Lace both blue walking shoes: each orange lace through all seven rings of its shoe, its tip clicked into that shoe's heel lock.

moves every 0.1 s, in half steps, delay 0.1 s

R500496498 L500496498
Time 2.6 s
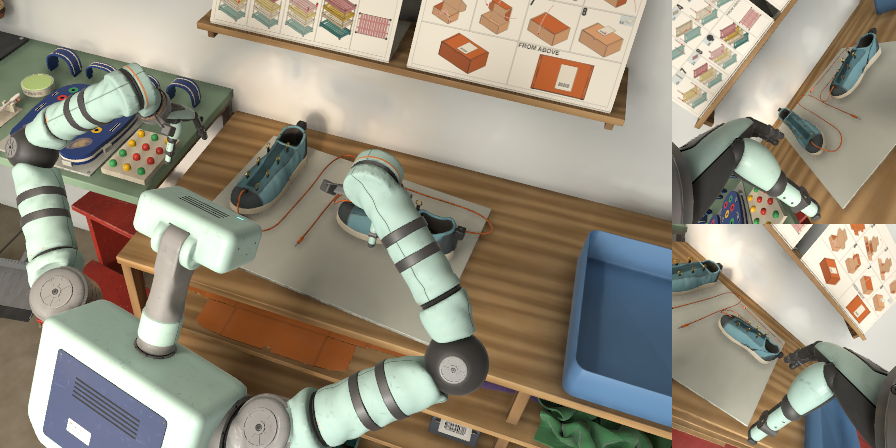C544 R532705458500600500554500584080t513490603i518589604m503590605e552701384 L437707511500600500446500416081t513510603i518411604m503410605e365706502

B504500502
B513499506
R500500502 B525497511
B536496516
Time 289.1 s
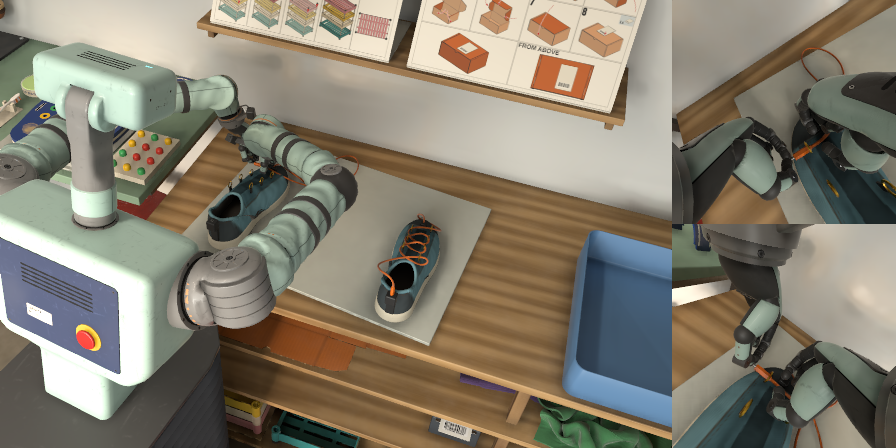C544 R472764566482598505541503591005t515526590i515553592m505537562e509705480 L461766571510582443461451422000t515467590i517456592m505462553e384709537

R510486492 L496498499
R507490494
R503494497 L497496497500500502500
hold
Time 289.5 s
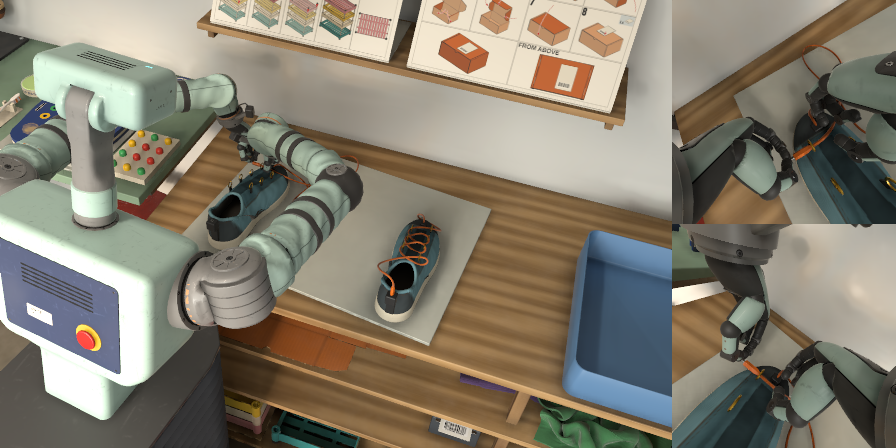C544 R474763565482598505541504591005t515526590i515553592m505537562e511704479 L460766571510581442461449423000t515467590i517456592m505462553e385710537

hold
hold
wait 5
R484494504496504499500 Lt502492496
R468494511492508500500
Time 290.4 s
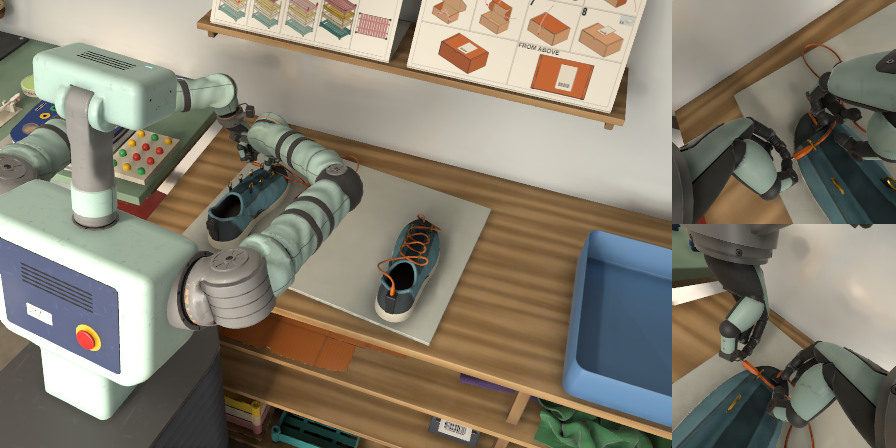C544 R474763565482598504542504591005t515526590i515553592m505537562e511704479 L460766571509581442462449423000t515467590i517456592m505462553e385709537

R462496515489508498500 L497496497
R466500514491506498500
R477504507496504499500
R488508501
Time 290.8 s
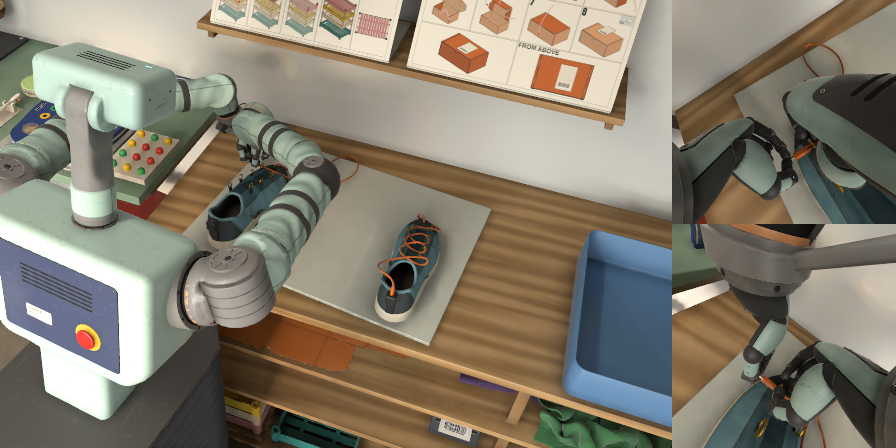C544 R467763569483598498546510588005t515526590i515553592m505537562e501704484 L460766571509581442462449423000t515467590i517456592m505462553e385709537

R493512497
R495510497
R498504498
hold
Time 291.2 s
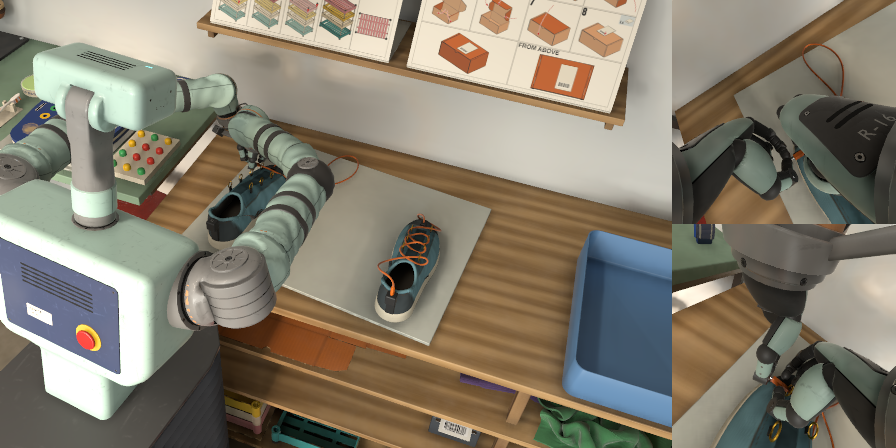C544 R465766569483598498547510588005t515526590i515553592m505537562e498705485 L460766571509581442462449423000t515467590i517456592m505462553e385709537

R499498496
Rt500502500i500497500
Rt500504500i500495500
Rt500504500i500495500
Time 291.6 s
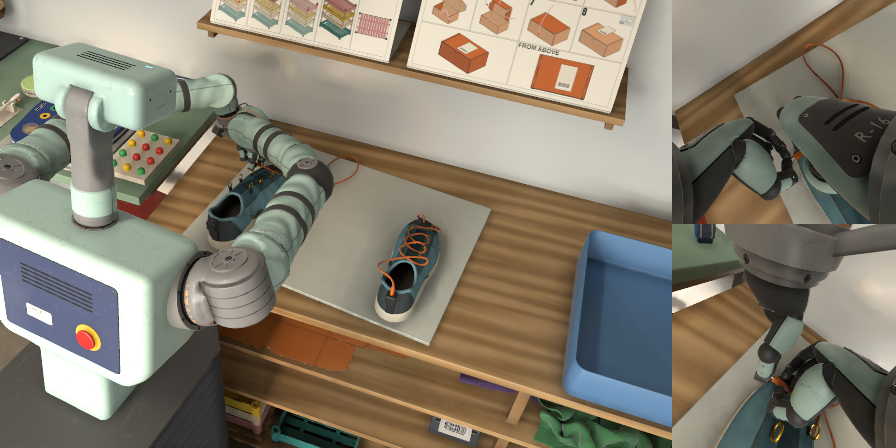C544 R465766569483598498547510588004t515527590i515551592m505537562e498706485 L460766571509581442462449423000t515467590i517456592m505462553e385709537

Rt500503500i501495500
Rt500503500i501495500
Rt500499499i500499499
Rt500502498i500497497
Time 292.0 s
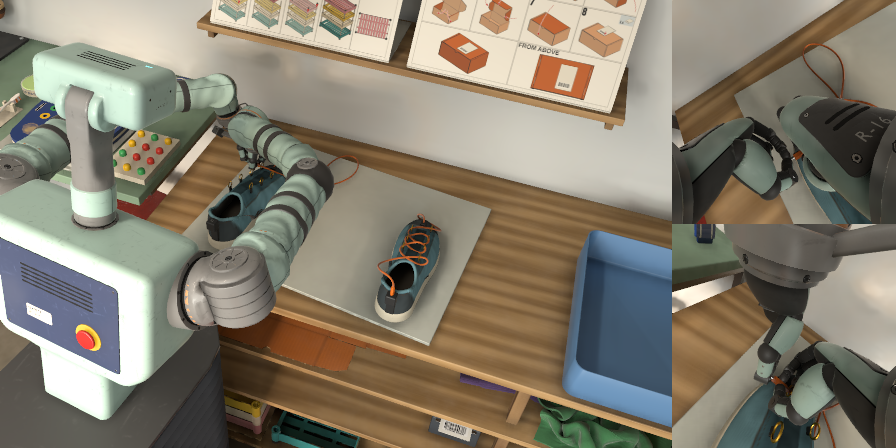C544 R465766569483598498547510588000t515530591i516547593m505537562e498706485 L460766571509581442462449423000t515467590i517456592m505462553e385709537

Rm500500498
Rt501504498i501496498m500500497
hold
Rt501504499i501496499m500500497
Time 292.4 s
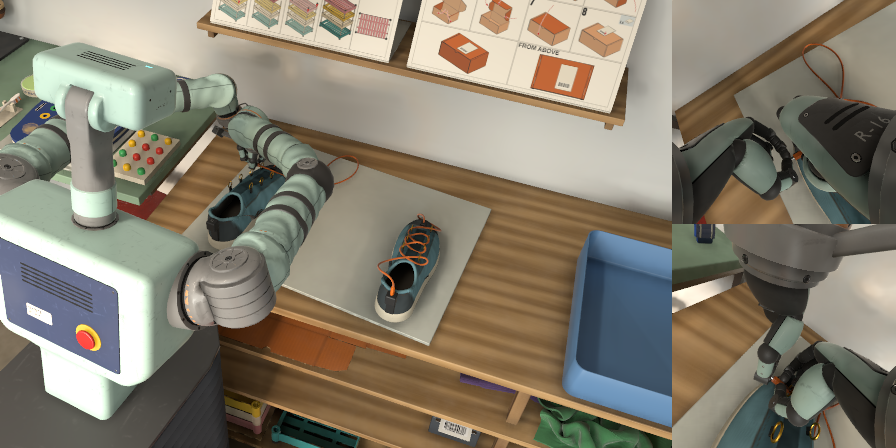C544 R465766569483598498547510588000t515530590i516546591m505537560e498706485 L460766571509581442462449423000t515467590i517456592m505462553e385709537

Rt501505498i501495498
Rm500500497
Rt501507497i501494497 Lt502494497i500506497
Ri501493497 Lt501498499i500502499
Rt501508497i501492496 Lt500501500i500499500
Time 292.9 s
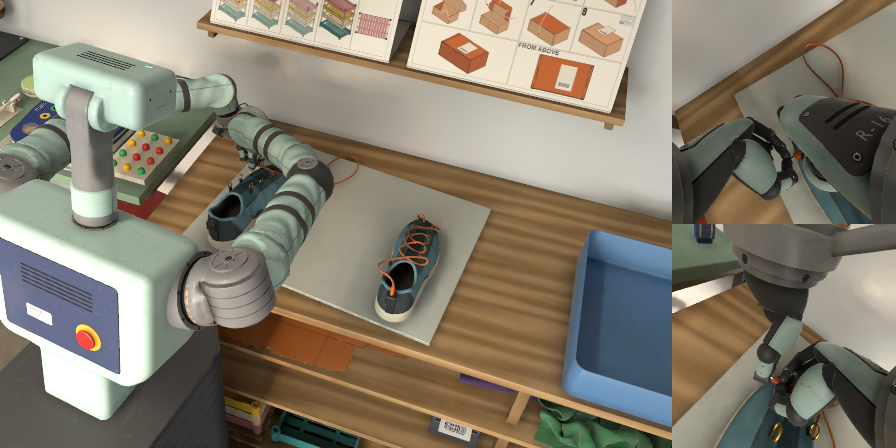C544 R465766569483598498547510588000t515531590i516546592m505537556e498706485 L460766571509581442462449423000t515467590i516456592m505462553e385709537

Rt501508496i501491495
Rt501509495 Lt499502500i500497500
Ri501490494 Lt499503500i500497500
L499496496t500507500i500493500m500500501
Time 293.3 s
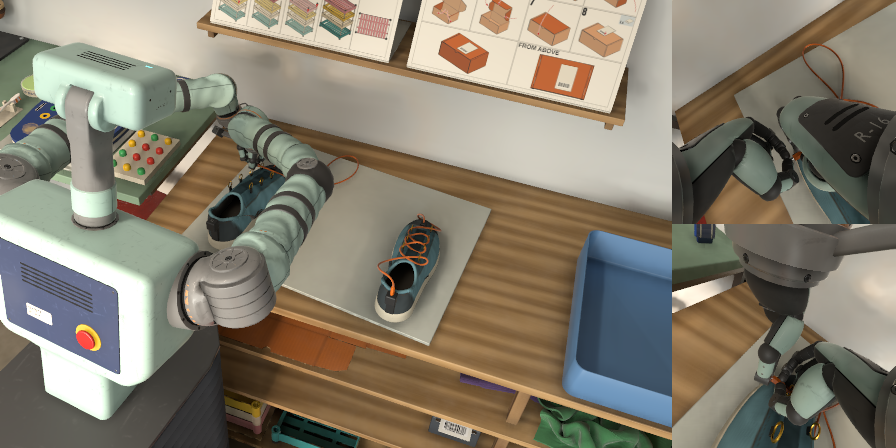C544 R465766569483598498547510588000t515531590i517546592m505537556e498706485 L460766571509581442462449423000t515469591i516455592m505462553e385709537

Rt502511494i502489493 Lt500505500i499494500m500501504
Lt500502500m500502506
Rt502512493i503488492m500501499 Li499498500m500501506
Li499499500m500500505
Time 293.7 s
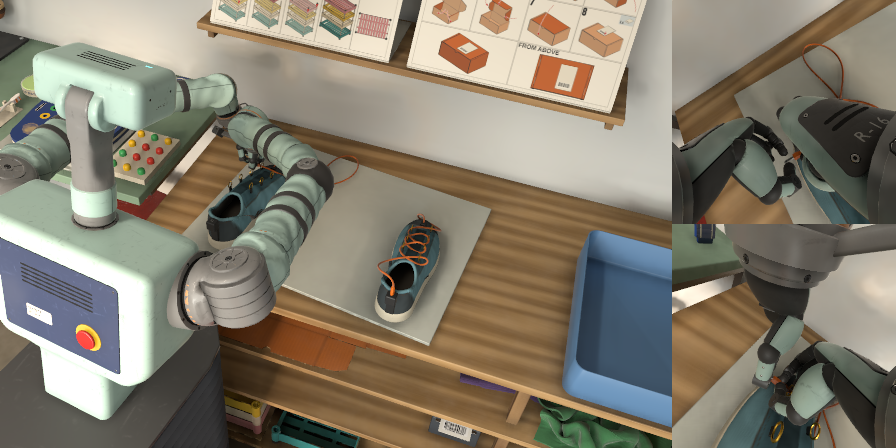C544 R465766569483598498547510588000t515531590i516545592m505537556e498706485 L460766571509581442462449423005t515474591i516448592m505463557e385709537

Rt501513493i503487491 L496492501
L493486506m500500502
R498496498t501514492i503486490m500500499 L488484511
R496496501 L483484514
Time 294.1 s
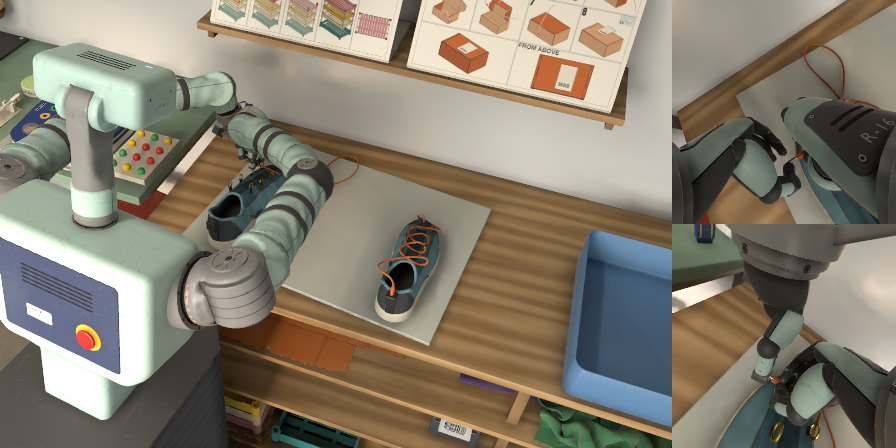C544 R465766569483598498547510588000t515531590i516545592m505538555e498706485 L460765572509581442462449423005t514473591i515447592m505464561e385709537

R489496505t502515491i503485489m500500499 L475486516500500500500
R483494506 L469486519
R480494504 L467486516
R484492502 L470486511e490492502
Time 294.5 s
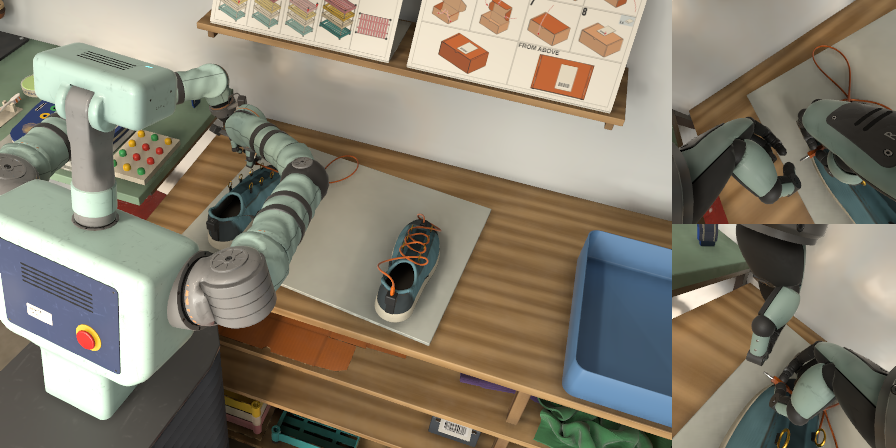C544 R463766571483598498547510588000t515531590i516545592m505538554e495706486 L455762577509581442462449423005t514473591i515447592m505464562e383708538

R484492502 L472486510e492492502
R486492501 L473486508e492496502
R485492499 L473490508e490498502
R484488500500500502500 L471488509502500500500
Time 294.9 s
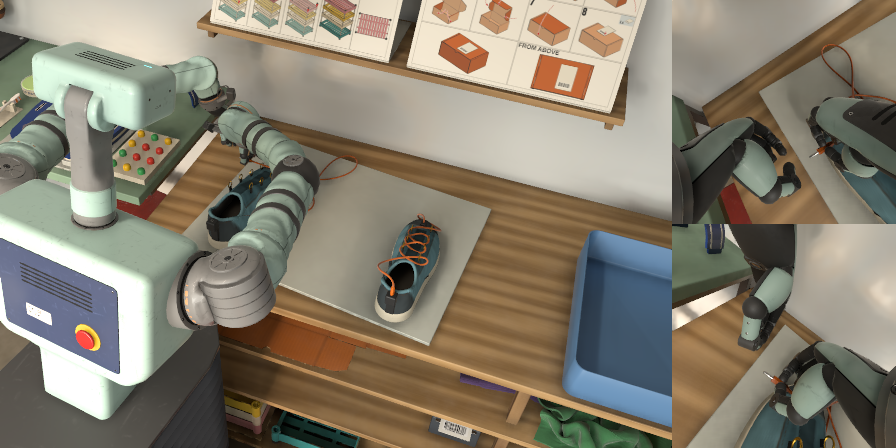C544 R459765572483598498547510588000t515532590i516546592m505538554e491706487 L448760580509581442462449423005t514473591i515447592m505464562e378706539

R484476500505500513500 L464482504513500493500
R483462498510498524500 L457478499526500486500
R482452494511498530500e537488490 L456476494531498483500
R482446492512498534500 L463476490531498481500
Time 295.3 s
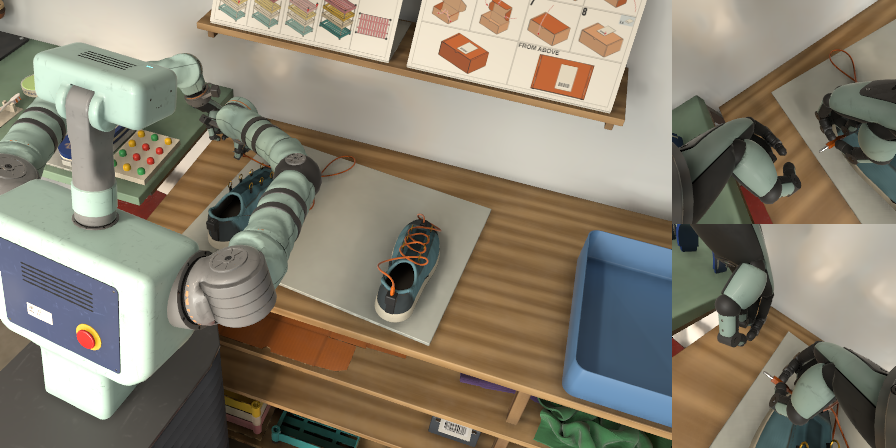C544 R455761573473596501545511588000t515532590i516546592m505538554e493705486 L441758582514586450459459418005t514473591i515447592m505464562e365704540

R482442494512498536500 L484478483531500481500
R484438493515498538500 L505478474531500483500
R484432491517498537500 L516478470529500483500
R486422491516500535500 L520482469526500486500
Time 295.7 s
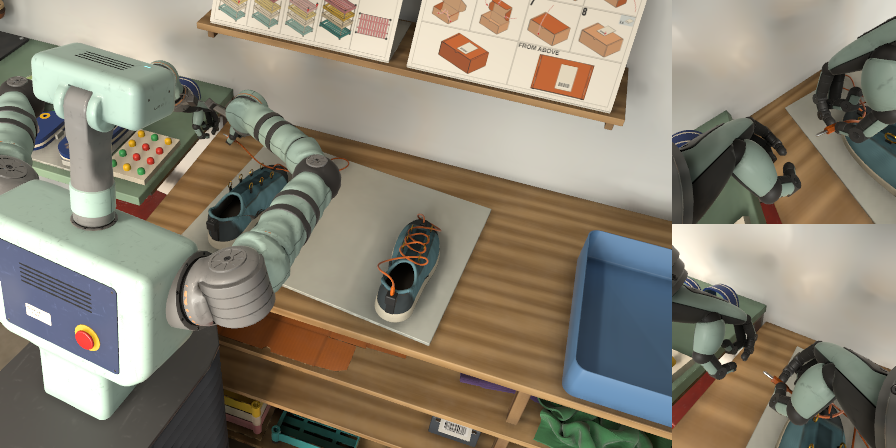C544 R450748572449585510541514590000t515532590i516546592m505538554e503703483 L437753580527592472456486411005t514473591i515447592m505464562e348703538

R487410489518502533500 L512486481514500491500
R491402486519504531500 L504494491
R497396486521504528500
R503394487520502526500e529480481
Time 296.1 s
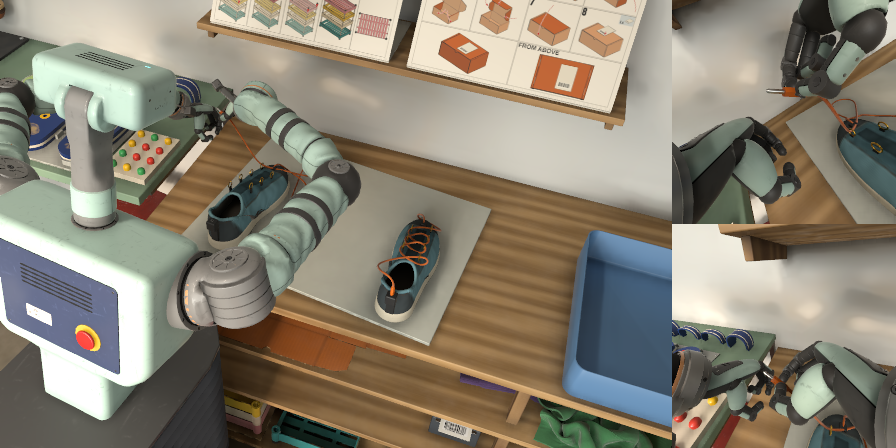C544 R447728571430568522539511591000t515532590i516546592m505538554e511701479 L439751576534593483456500410005t514473591i515447592m505464562e344703537

R511392485518502525500
R517392484517500523500
R523394483515498523500
R527396484514496524500
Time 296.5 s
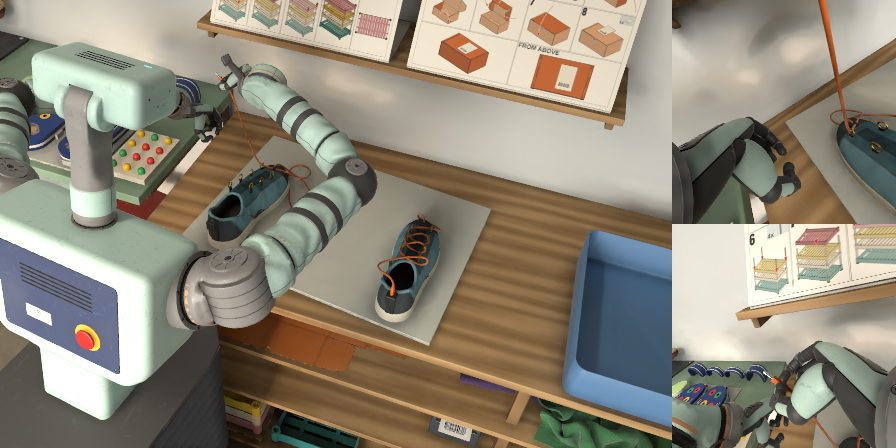C544 R448704569420550532539505592000t515532590i516546592m505538554e517696474 L439751576534593483456500410005t514473591i515447592m505464562e344703537

R532398480514494524500 L500496498502500500500
R538398477511492522500
R541400474511490520500
R546404469510492518500
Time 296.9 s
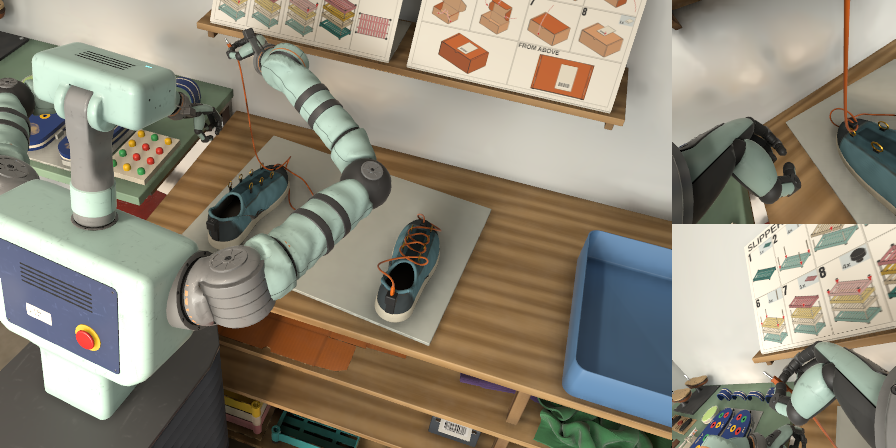C544 R455681565411533532535502594000t515532590i516546592m505538554e523692469 L439751576534593483456500410005t514473591i515447592m505464562e344703537

R551408464508496517500
R553410461507500513500t503515492i503484488m500500499
R556414457506504507500
R557416454503508505500
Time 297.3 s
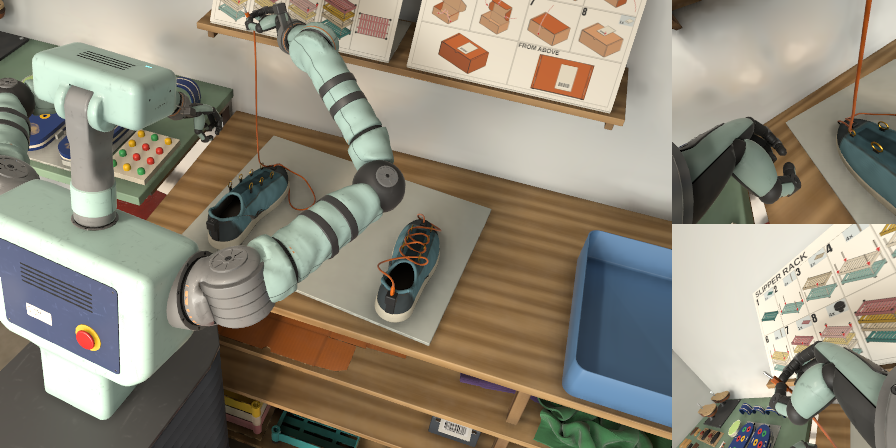C544 R466661558407520531532500595000t515532590i516546592m505538554e528688464 L439751576534593483456500410005t514473591i515447592m505464562e344703537

R557416452503514503500
R557414452500518502500
R557412450500522502500e516446451
R555414451500524502500
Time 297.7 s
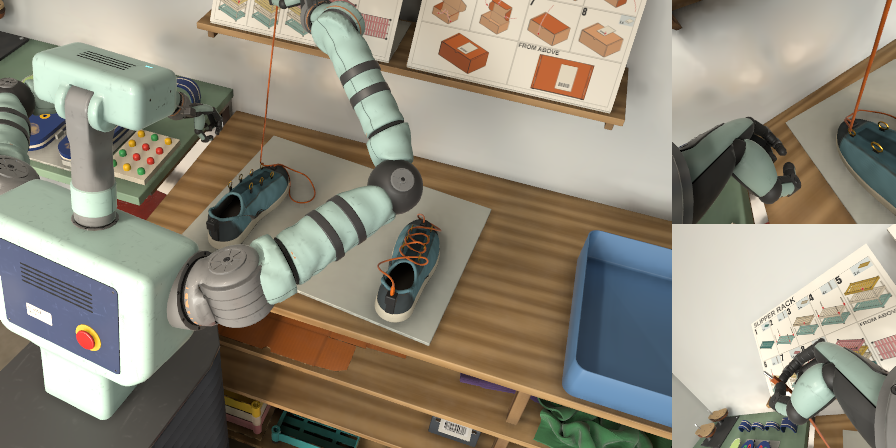C544 R479643548410517540541499591000t515532590i516546593m505538553e533679454 L439751576534593483456500410005t514473591i515447592m505464562e344703537

R555414451500524500500
R553416453500522500500
R549426460500518502500
R540438467500512502500
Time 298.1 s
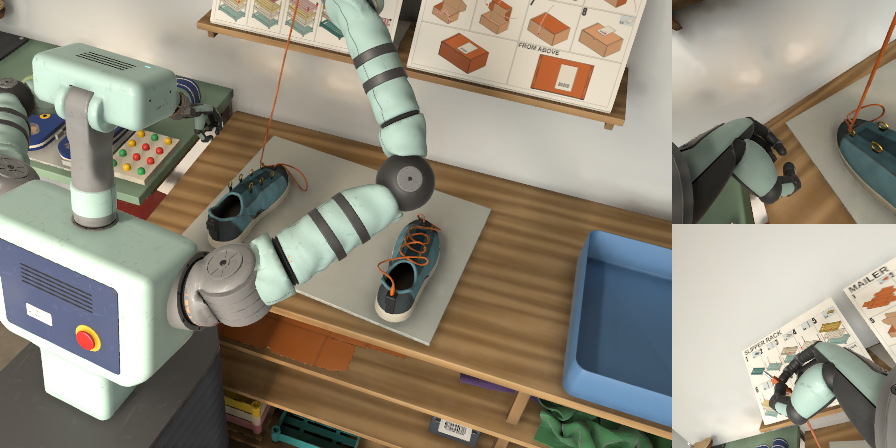C544 R492624538419516556556500583000t515532591i516545592m505538553e535668444 L439751576534593483456500410005t514473591i515447592m505464562e344703537

R529454475502508500500
R517470484
R508484492
hold
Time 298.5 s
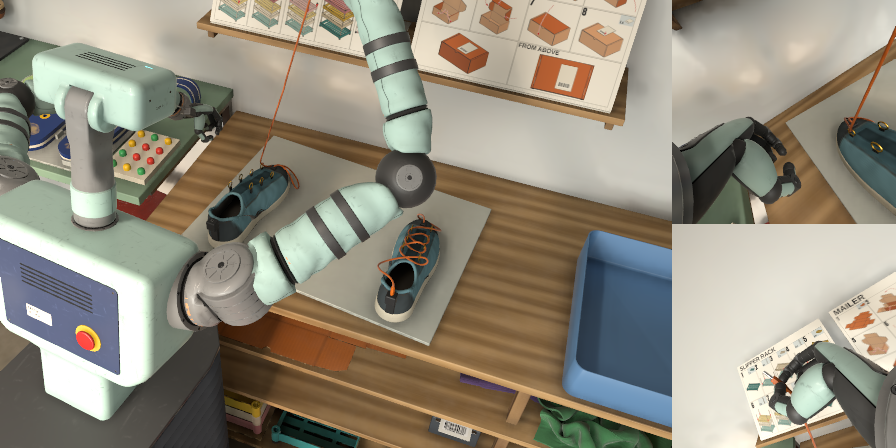C544 R499614533422515561562499579000t515532591i516545592m505538553e534663441 L440751576534593483456500410005t514473591i515447592m505464562e344703537

hold
R497498497
hold
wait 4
R497498497 L500498500
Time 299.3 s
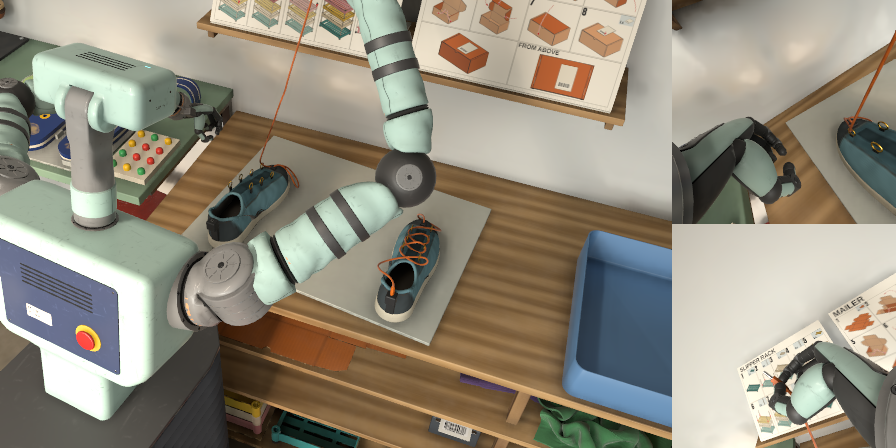C544 R499614533422515561562499579000t515531591i516545592m505538553e534663441 L440751576534593483456500410005t514473591i515447592m505464562e344703537

hold
hold
hold
hold
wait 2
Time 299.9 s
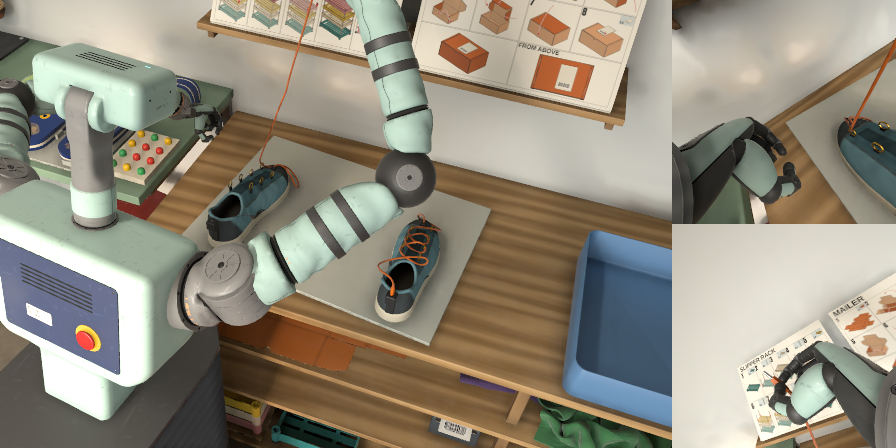C544 R499614533422515561562499579000t515531591i516545592m505538553e534663441 L440751577534593483456500410005t514473591i515447592m505464562e344703537

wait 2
R511510487500502500500
R527524475500504500500
R547540461500506500500
R557556450500510500500
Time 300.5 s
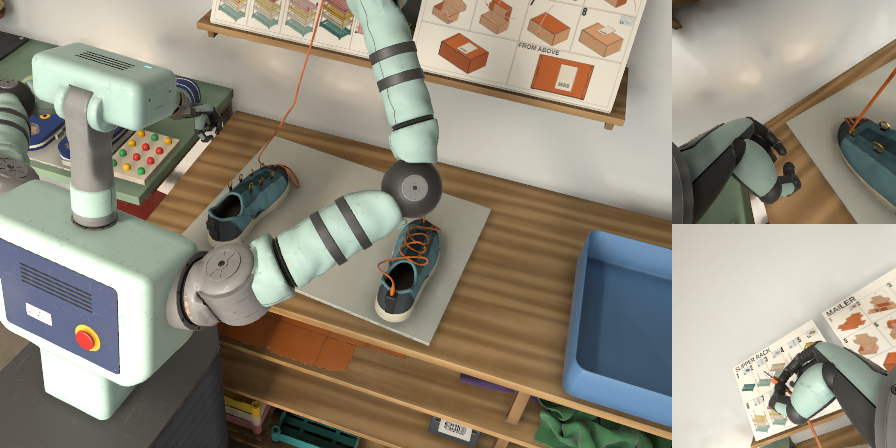C544 R503618530424515563563499577000t515531591i516545592m505538553e536665437 L439751577534593483456500410005t514473591i515447592m505464562e344703537

R560568446498516500500
R559570444496520499500
R555572443493522497500
R551576445491520498500
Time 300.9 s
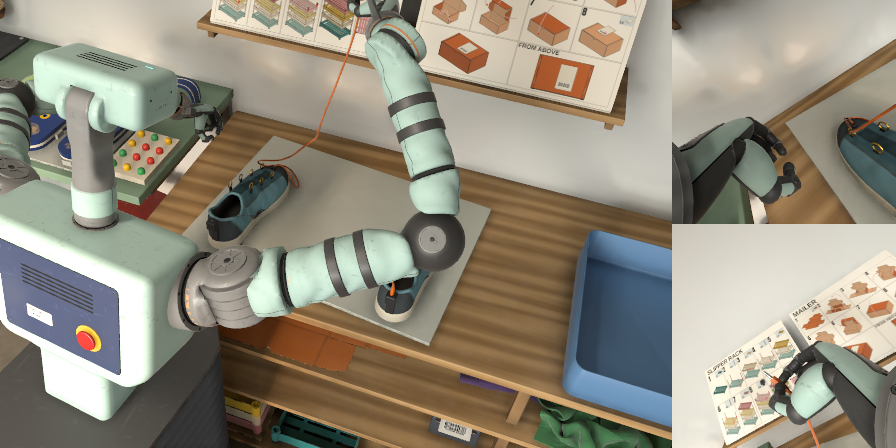C544 R517634518433516572573500568000t515531591i516545592m505538553e543673418 L440751576534593483456500410005t514473591i515447592m505464562e344703537

R545582453487516495500
R534590462481510490500
R521596473477502487500
R508600482475494487500
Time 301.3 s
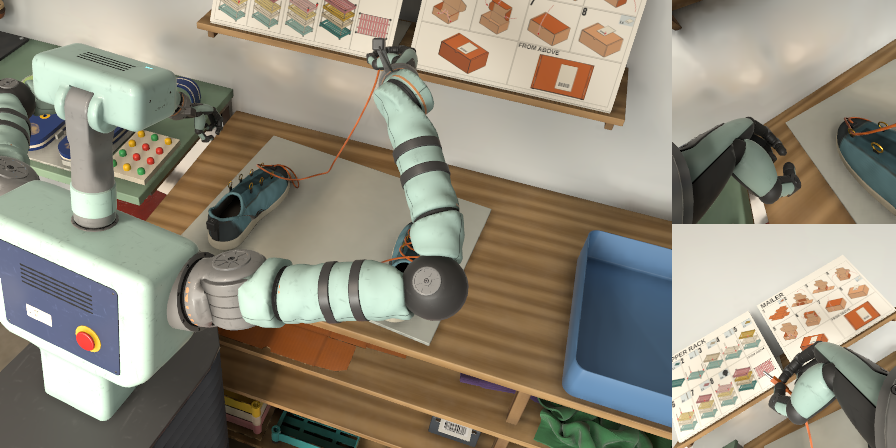C544 R526654509442528576580503560000t515531591i516545592m505538553e541674397 L440751576534593483456500410005t514473591i515447592m505464562e344703537

R498602490475486487500
R491604498475480487500
R486604501478476486500
R484604504485472487500
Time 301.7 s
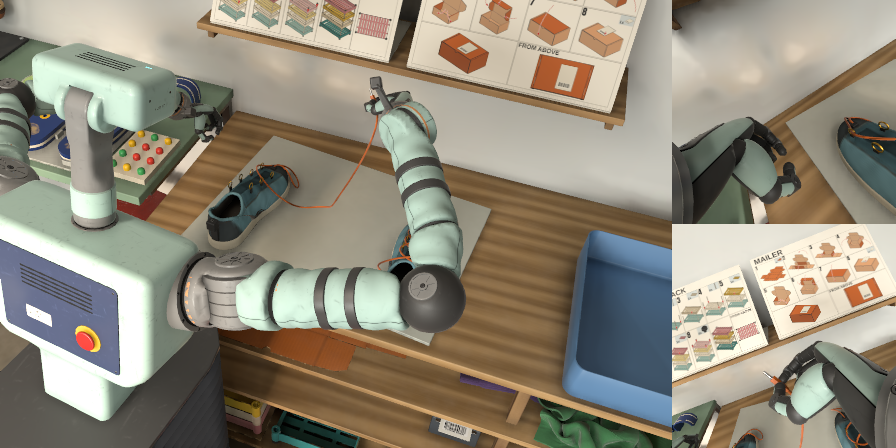C544 R525678507437546563573507568000t515531591i516545592m505538553e540674392 L440751576534593483456500410005t514473591i515447592m505464562e344703537

R484602510487470489500
R483602514489468488500e519528539
R478602521491468488500e521536549
R471600527491470488500e521542559
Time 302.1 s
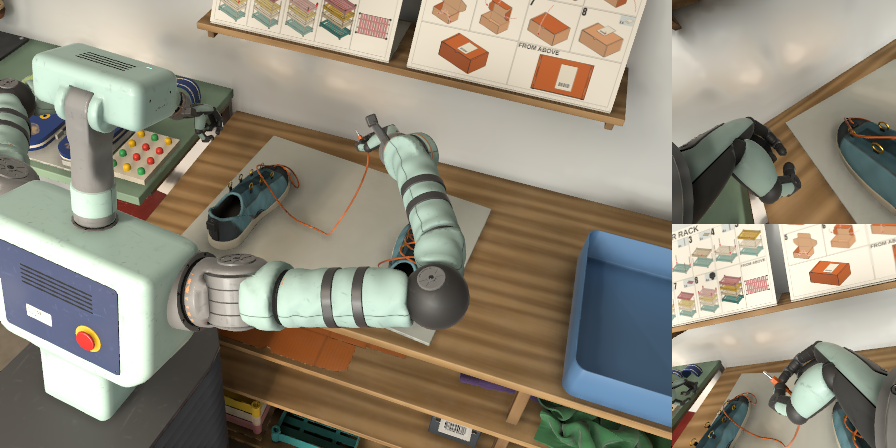C544 R522702510430557542556508582000t515531591i516545592m505538553e543679396 L440751576534593484456500410005t514473591i515447592m505464562e344703537

R467596534489474488500
R460590542489478486500
R455584547484482485500
R452580552480488484500 L499498496500500502500
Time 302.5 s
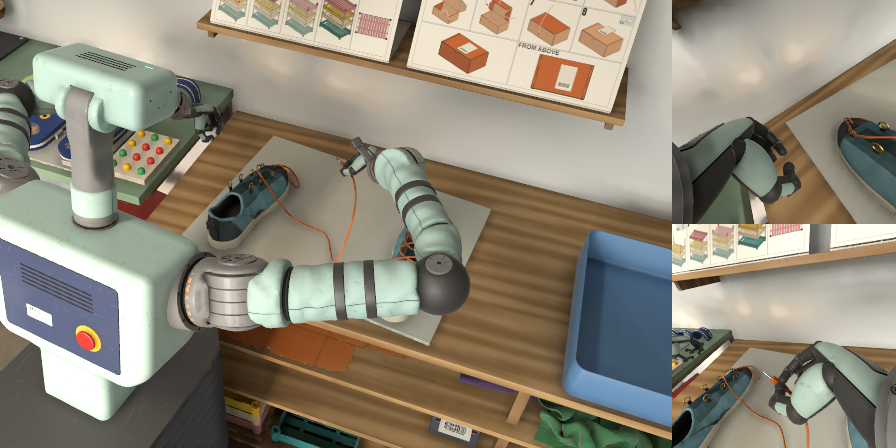C544 R514724518429566523540512591000t515531591i516545592m505538553e547689410 L440751576534593483456500410005t514473591i515447592m505464562e344703537

R451578556476492483500 L512500491501500504500
R450574560473492481500 L529504483502500508500
R448572561473494481500 L542510478501500514500
R448572561473494481500 L550512475502500516500
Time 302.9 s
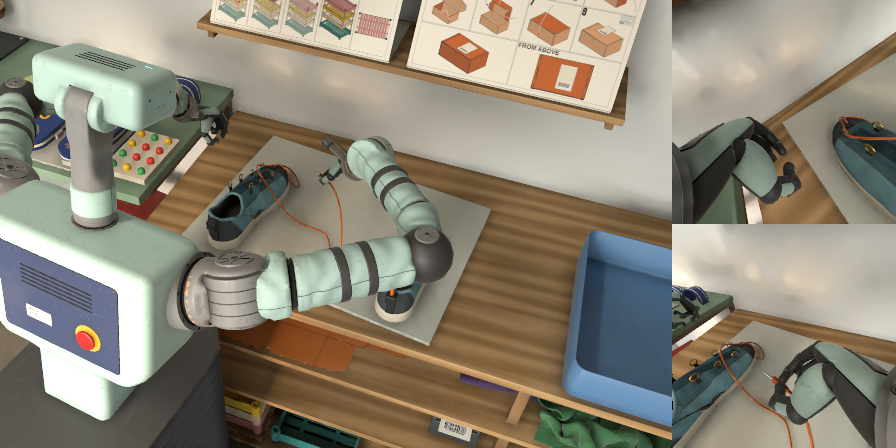C544 R504742530436577504535525590000t515531591i516545592m505538553e545697433 L444753574529594484456499410005t514473591i515447592m505464562e348703538

R444568562474494485500 L551510472504498516500
R442562562477494491500 L549510473504498516500
R447550557483496498500 L549512471504500516500
R453540547490496502500 L551510472504500516500
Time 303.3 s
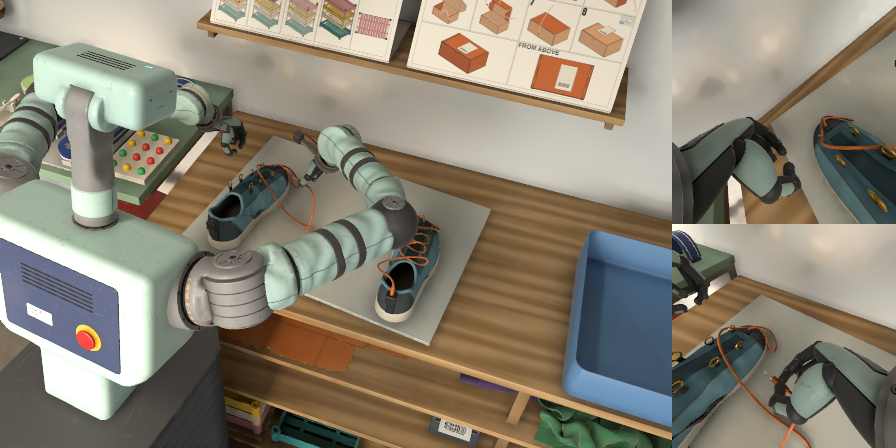C544 R492758544443581485533539586000t515531591i516545592m505538553e534703457 L455756569517598486457495410005t514473591i515447592m505464562e361704540

R463530537495496503500 L551510472503498514500
R473520527497498503500 L545510473503498514500
R478514519498498502500 L534506480503500512500
R479510517498498502500 L522502487501500506500
